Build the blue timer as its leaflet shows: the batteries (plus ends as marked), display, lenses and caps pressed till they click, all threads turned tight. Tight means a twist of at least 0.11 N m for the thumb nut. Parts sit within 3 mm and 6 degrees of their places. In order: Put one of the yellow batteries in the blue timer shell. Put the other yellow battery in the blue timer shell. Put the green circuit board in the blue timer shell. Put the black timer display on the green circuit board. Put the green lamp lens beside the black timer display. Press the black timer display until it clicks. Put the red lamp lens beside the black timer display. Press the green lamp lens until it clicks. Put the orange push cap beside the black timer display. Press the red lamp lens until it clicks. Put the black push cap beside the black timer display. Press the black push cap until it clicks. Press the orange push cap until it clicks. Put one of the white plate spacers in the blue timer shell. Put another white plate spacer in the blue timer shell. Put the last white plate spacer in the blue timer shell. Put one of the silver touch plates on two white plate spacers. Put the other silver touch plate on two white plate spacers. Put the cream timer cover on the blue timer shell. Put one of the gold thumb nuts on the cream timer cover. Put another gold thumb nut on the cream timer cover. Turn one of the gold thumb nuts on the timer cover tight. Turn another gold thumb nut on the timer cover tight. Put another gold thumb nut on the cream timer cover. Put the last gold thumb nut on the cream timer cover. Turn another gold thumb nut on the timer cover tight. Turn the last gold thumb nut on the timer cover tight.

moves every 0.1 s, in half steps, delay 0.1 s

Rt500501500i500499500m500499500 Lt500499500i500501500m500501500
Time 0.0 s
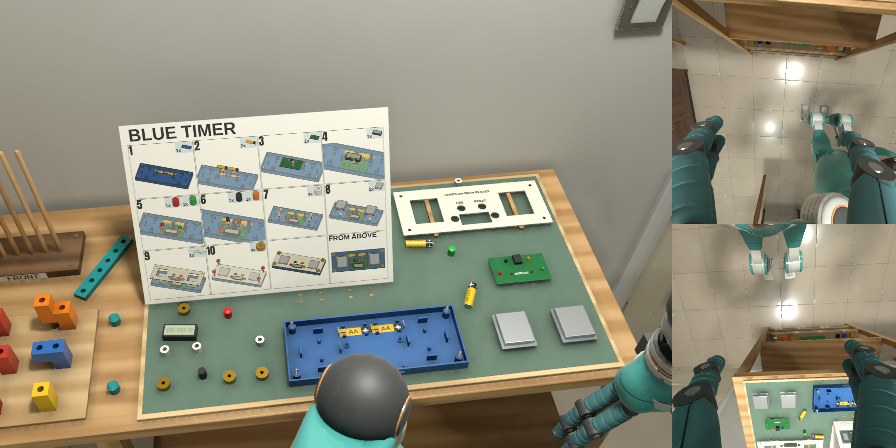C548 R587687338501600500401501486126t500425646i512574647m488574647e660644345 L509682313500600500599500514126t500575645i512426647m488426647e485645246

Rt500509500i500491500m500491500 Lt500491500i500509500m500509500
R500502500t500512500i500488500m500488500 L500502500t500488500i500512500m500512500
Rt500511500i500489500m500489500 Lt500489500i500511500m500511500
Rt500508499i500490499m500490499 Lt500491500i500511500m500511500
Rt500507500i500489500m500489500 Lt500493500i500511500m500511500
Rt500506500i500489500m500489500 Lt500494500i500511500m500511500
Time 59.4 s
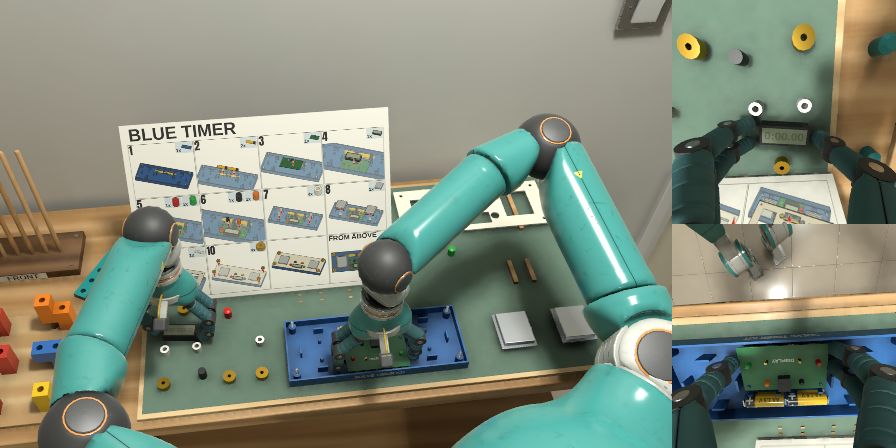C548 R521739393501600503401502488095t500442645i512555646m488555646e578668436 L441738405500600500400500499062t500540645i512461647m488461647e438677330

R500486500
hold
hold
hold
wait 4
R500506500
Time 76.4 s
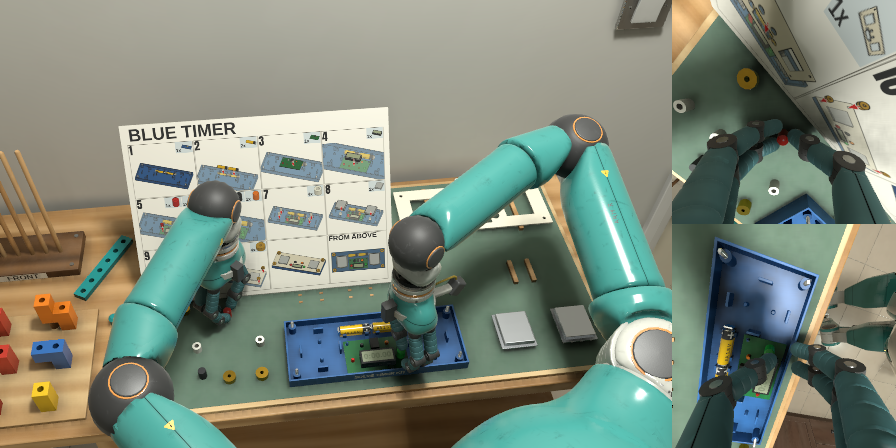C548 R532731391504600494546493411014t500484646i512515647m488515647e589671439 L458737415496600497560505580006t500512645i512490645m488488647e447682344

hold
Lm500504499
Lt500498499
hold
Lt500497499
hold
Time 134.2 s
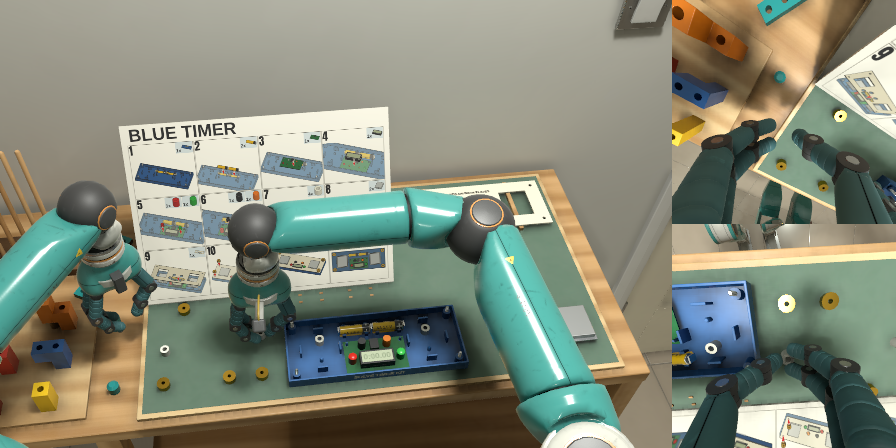C548 R476734401498600500401498487002t500490645i512511647m488508646e552676404 L424722401499600500580501559016t500517646i512483647m488484647e396677333

R585486498500520500500 L567532478497554504500e505508511
R609498498500524500500 L542534487499536503500e505510511
R622500496500526500500e619490504 L517528494500518500500
R628500495497528499500i500496498e627490494 L504516498
R630500495497528499500t500503499e630490481
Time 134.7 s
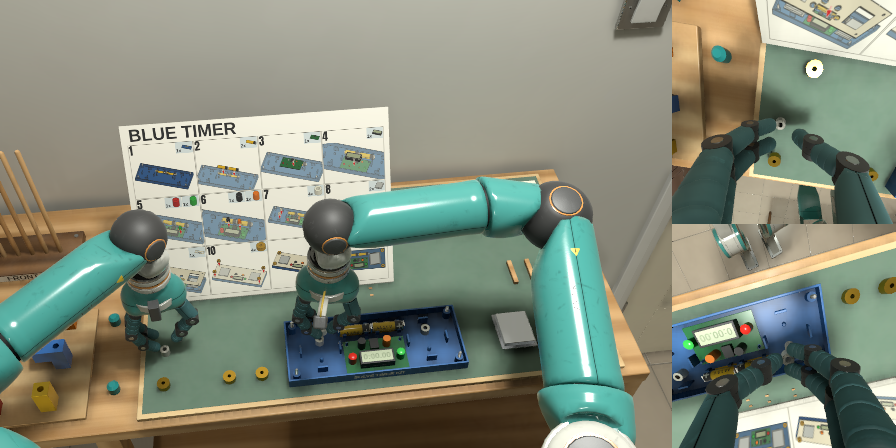C548 R501730400498600501400498507002t500490645i512511647m488507646e576672406 L438731396496600500597504524016t500517646i512483647m488484647e397678335

R628502495499528498500
R624502495499526498500
R608500496499524498500
R589502496499520498500
R556512498499512498500
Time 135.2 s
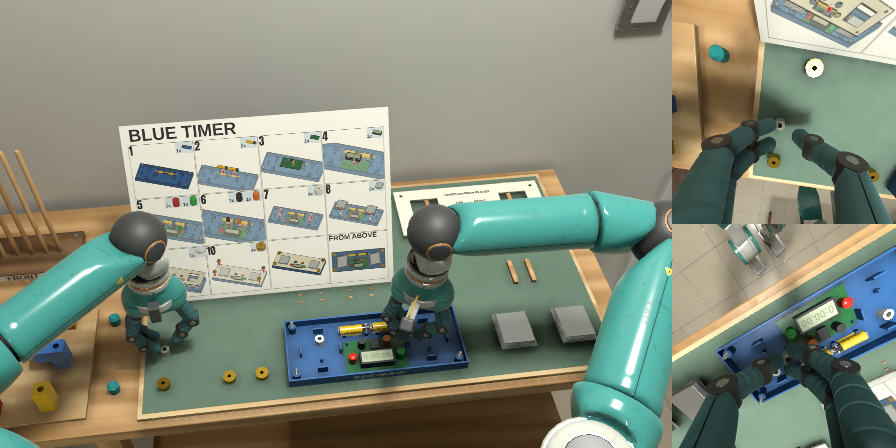C548 R537730398498600501406498534001t500491645i512511646m488507646e610671397 L438731396497600500597503523016t500517646i512483647m488484647e397679335

R529520500
R511516499500502500500i500497499
hold
hold
hold
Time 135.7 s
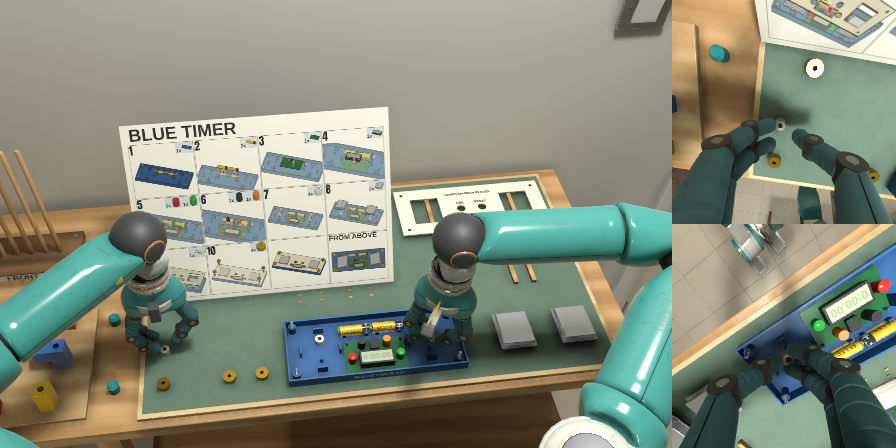C548 R543733398498600501408498538001t500491645i512511646m488507646e619672392 L438731396497600500597503523016t500517646i512483647m488484647e397679335

hold
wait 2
R500506500 L497508499
R500514500497500499500 L496516500498500501500
R500518500 L496522500
R501518502 L498524501
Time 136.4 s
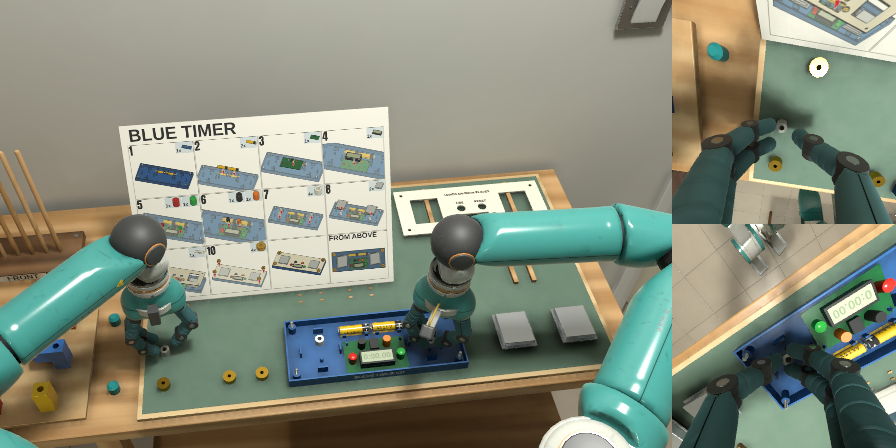C548 R543734398498600500408498538001t500491645i512511646m488507646e618672393 L437733396496600499597504523016t500517646i512483647m488484647e397679335

R500516500 L500522500
R500514500 L500518500
R500508500 L500512500
L500504500
Lt500501500
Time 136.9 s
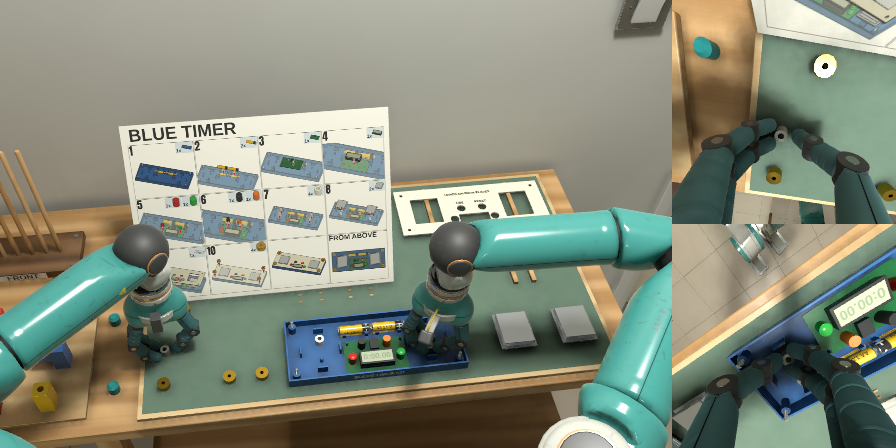C548 R543738398499600500408499538001t500491645i512511646m488507646e618674393 L437738396496600499597504523016t500517646i512483647m488484647e397682335

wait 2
Rt500501500i500498500 L500500500t500495500i500506500m500505500
Rt500499500i500499500m500501500 L500498500
Rt500498500i500501500m500502500 Lt500495500i500506500m500506500
Rt500497500i500503500m500503500 Lt500495500i500507500m500506500
Rt500497499i500504499m500505500 Lt500495500i500507500m500506500
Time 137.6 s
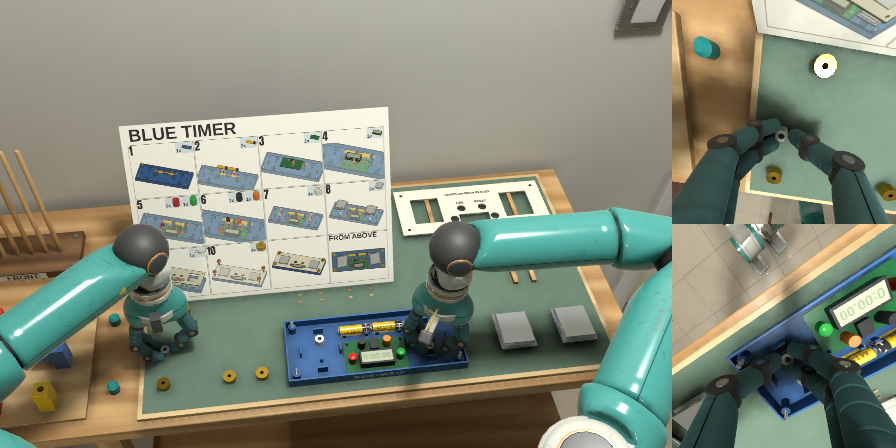C548 R543738398499600500408499538003t500489645i512512647m488508646e618674393 L437738396496600499597504523007t500513646i512488647m488488647e397682335

Rt500495500i500505500m500507501 Lt500499500i500502499m500503500
R500494500i500505499m500508500 Lt500496498i500503498m500503498
R500486500i500504500e498486496 Lt500495497i500504497m500504497
R500474500i500500501m500503500 Lt500493497i500505498m500505498
R500468500i500498500
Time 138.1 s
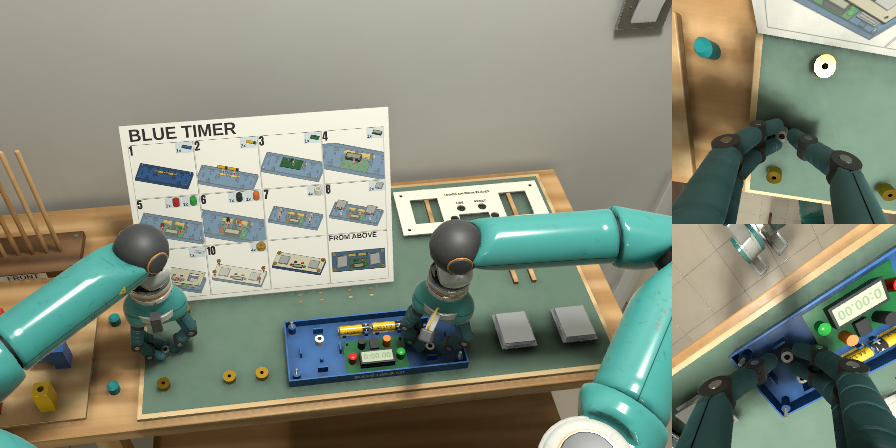C548 R543737398499600500408499538015t500484645i512518646m488516646e618673393 L437738396496600499597504523003t500511646i512491647m488491647e397681335

R500472500i500498500 Lt500495499i500503500
R498478501m500499500 Lt500496499
hold
R500498500
hold
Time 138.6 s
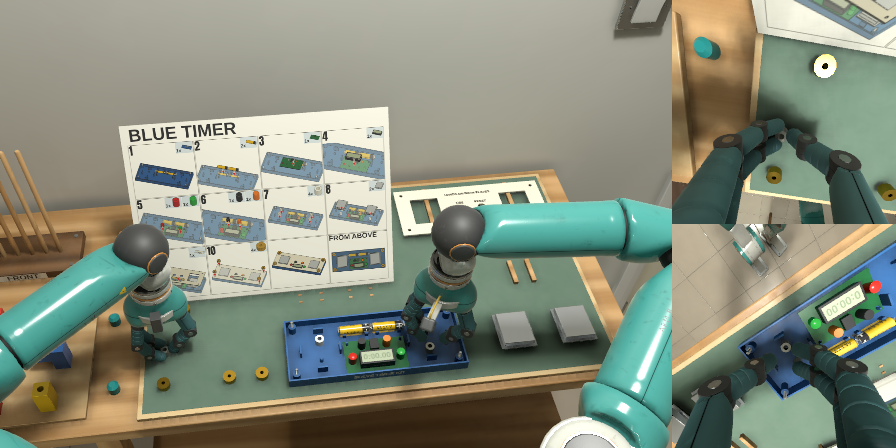C548 R543730398498600500408499538016t500483645i512516646m488516646e618670392 L437738396496600499597504523002t500511646i512492647m488491647e397681335

hold
R512500503t500491500i500508500m500509500 L498486501
R529500506500498500500t500482500i500517500m500517500 L500470500
R556500511500490500500t500479500i500521500m500521500 L511458499500506500500
R581500517500480500500 L526458499500514500500
R599500522500474500500m500509500 L552470498500520500500
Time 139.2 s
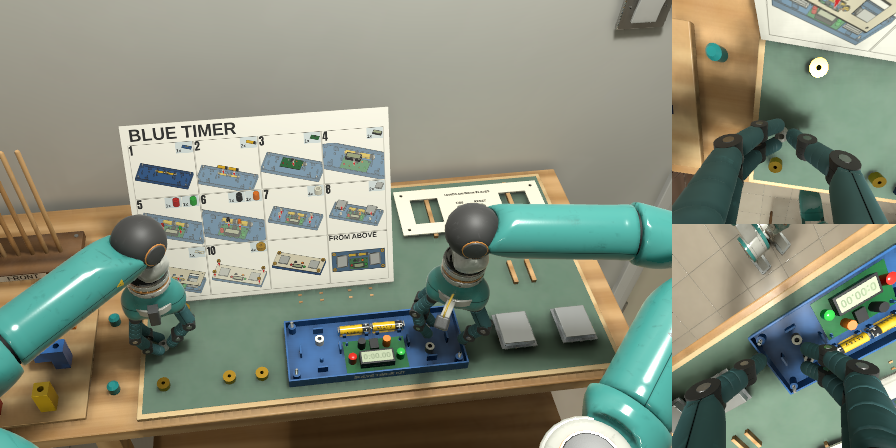C548 R549730399499600500406499535043t500469646i512529647m488529646e624671388 L438732396496600499598504522002t500511646i512492647m488491647e397679335

R608500524502472499500 L577486495500524500500
R614500526502470499500 L600496493500528500500
R614500526499468498500 L616500492500530500500
R611500525499468498500 L620500493500532500500e561492560
R606500523501470497500 L620500493500532500500
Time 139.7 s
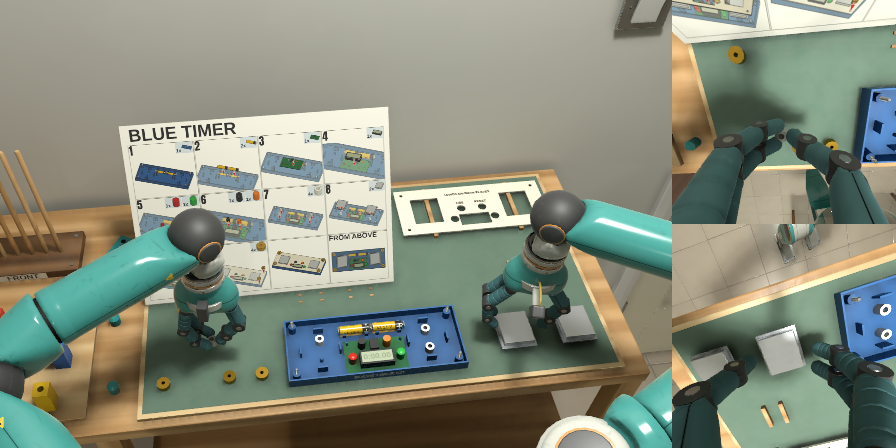C548 R579730406498600499400498509059t500461645i512538646m488538646e643671366 L460728395496600500600504498002t500511646i512492647m488491647e406678346

R591502519501474497500 L620500493499532498500
R569506516501480497500 L616500492499532498500
R543514511500488500500e508506483 L599500494500528500500
R520520506500494500500 L577504495500522500500
R505514502 L547512498499514498500
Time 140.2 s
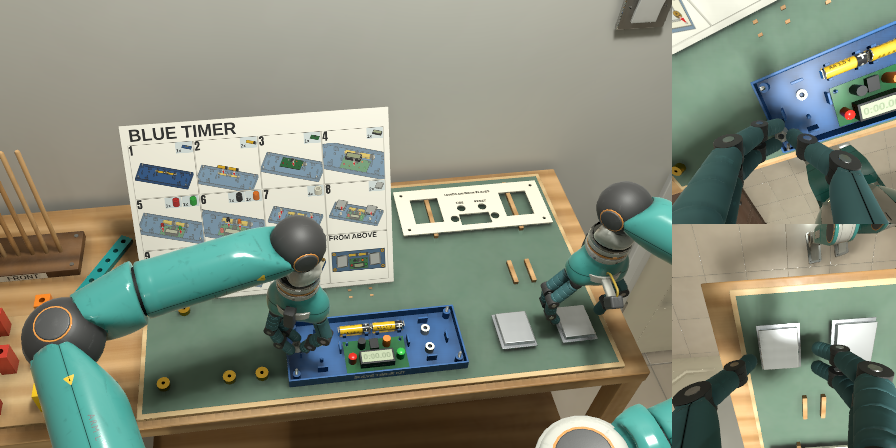C548 R601732410499600499401498488059t500461645i512538646m488538646e648671353 L492728393496600501595505468002t500511646i512492647m488491647e426677361

L524520500499506498500
L509514500
hold
hold
hold
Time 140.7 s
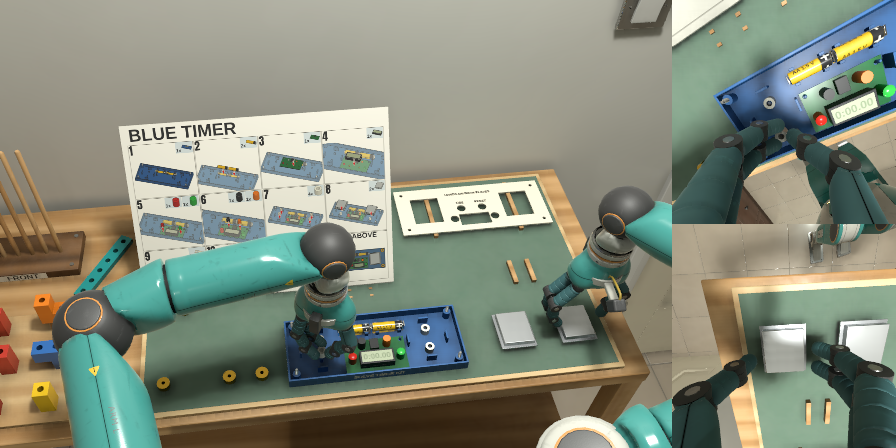C548 R602734411499600499401499487059t500461645i512538646m488538646e648671353 L499731392496600501593504462002t500511646i512492647m488491647e432679364

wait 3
R499508498 L498508501
R499516498 L498516501502502499500
R499518498 L498518501
R499516498 L498516501
R500512500 L500516500
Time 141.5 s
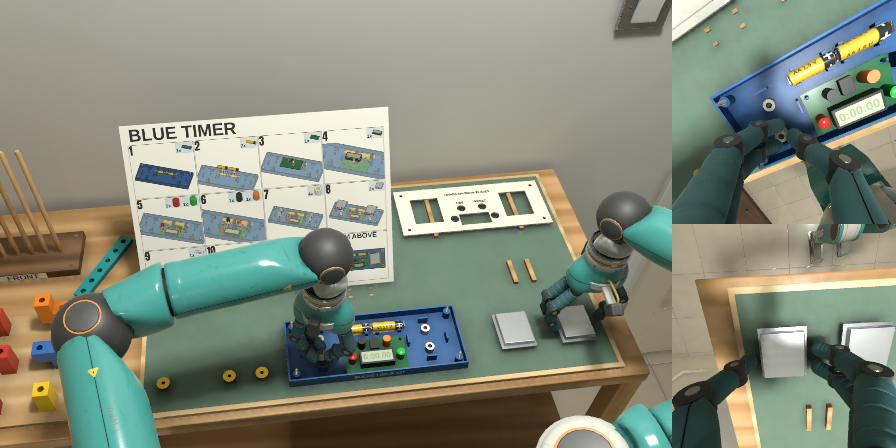C548 R601736410499600499401499487059t500461645i512538646m488538646e648671353 L498734392497600502592504462002t500511646i512492647m488491647e431680364

L502514499
L500508500
hold
hold
Rt500504500i500496500m500496500 Lt500496498i500501499m500503498
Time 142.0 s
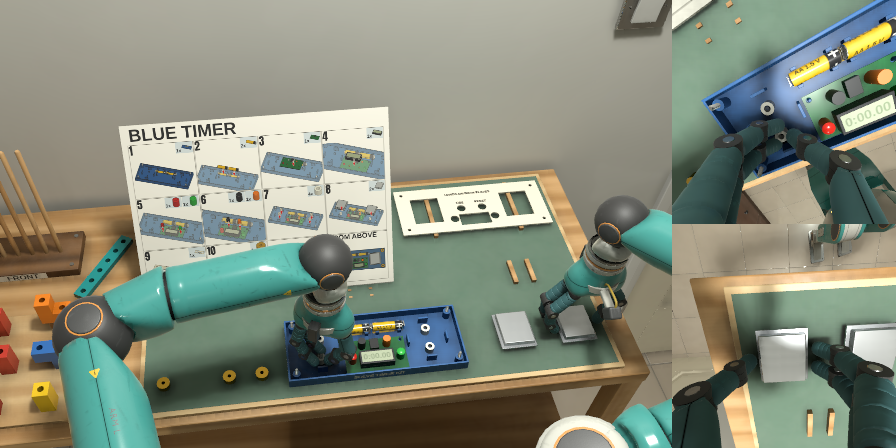C548 R601738410499600499401499487059t500461645i512538646m488538646e648671353 L499736393497600502592504461002t500511646i512492647m488491647e431682364

Rt500505500i500495500m500495500 Lt500499500m500501500
Lt500501500i500499500m500499500
Rt500505500i500495500m500495500 Lt500502500i500498500m500498500
Rt500505500i500495500m500495500 Lt500503500i500496500m500497500
Rt500505500i500495500m500495500 Lt500504500i500495500m500495500
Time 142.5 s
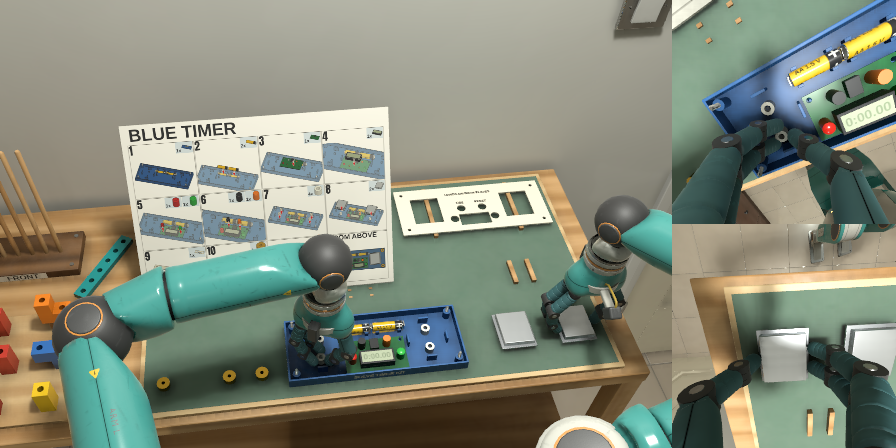C548 R601738410499600499401499487049t500467645i512533646m488533646e648671353 L498736393497600502592504462005t500513646i512491647m488489647e431682364

Rt500501500i500499500m500499500 L500494500t500506500i500491500m500493500
Rt500504499i500498499m500498499 L500486500t500503499i500494499m500496499
Rt500508498i500495499m500495499 L500474500
Rt500510498i500493499m500493499 L500468500i500499500
Rt500509498 L501470502
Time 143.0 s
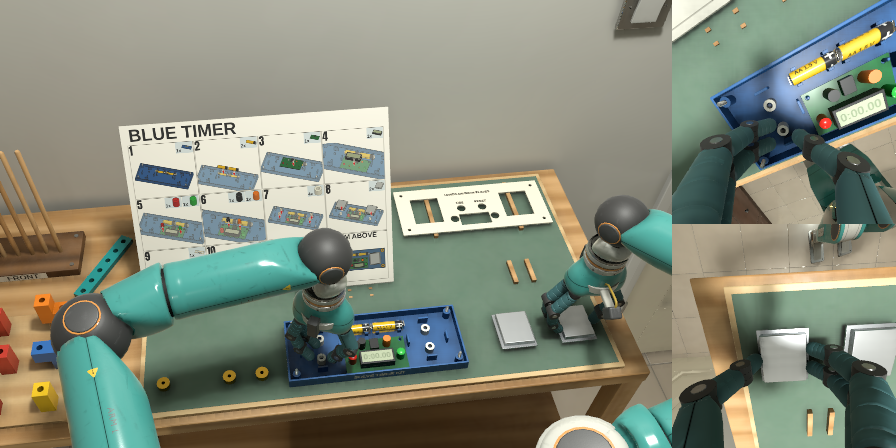C548 R601738410499600499401499487046t500468645i512532646m488532646e648671353 L498732393497600502592504462016t500517645i512483646m488484647e431680364

Ri500493499m500493499 L500480500
L500490500i500501500
hold
hold
hold
R500486500 L489500505t500502500i500498500m500498500
